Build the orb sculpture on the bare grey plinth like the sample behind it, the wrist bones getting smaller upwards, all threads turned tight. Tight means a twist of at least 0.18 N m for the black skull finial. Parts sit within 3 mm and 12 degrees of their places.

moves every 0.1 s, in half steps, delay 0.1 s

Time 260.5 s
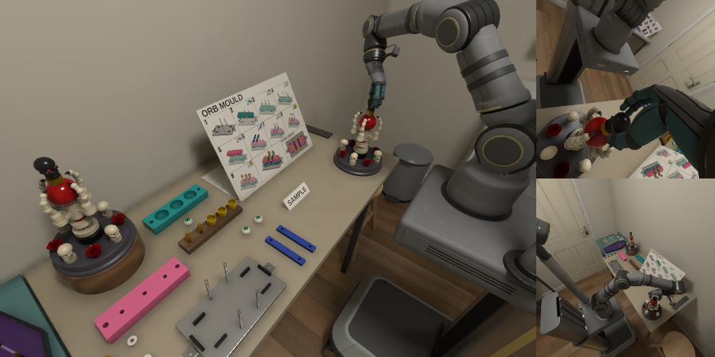C540 R586591454500600499503499400042t513512604i520566605m505567605e605529408

R498496502500438502500e551504527
R496494503502466502500
hold
hold
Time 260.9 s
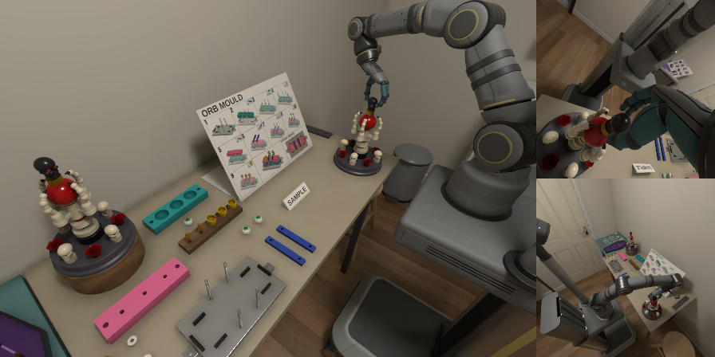C540 R586590455500600499543500410042t513512604i520566605m505567605e612530412

hold
R500500500
Rt500506500i500495500m500496500
Rt500511500i500490500m500490500
Rt500512500i500488500m500489500
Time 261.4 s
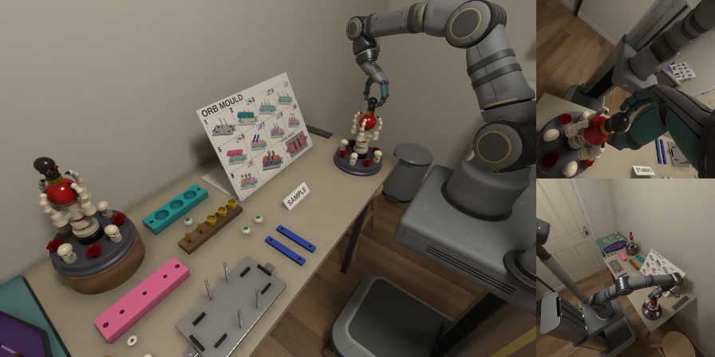C540 R586590455500600500545500411040t513513604i520565605m505566605e612530412

Rt500505500i500495500m500494500
Rt500503499i500501500m500501500
Rt501508498i499500499m500500499
Rt501512497i499498499m500498498
Rt501510497i499496499
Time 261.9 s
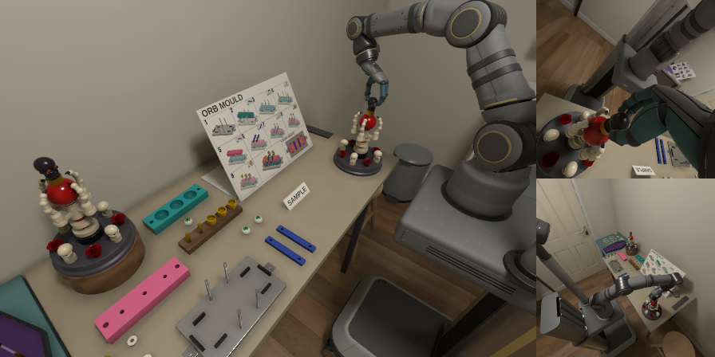C540 R586590455500600500545500411029t513519605i520560605m505561605e612530412

R500500500500510500500t501512497i499493499m500494498
R502498500500530500500
R502498500500562500500m500494499
R502498500500598500500
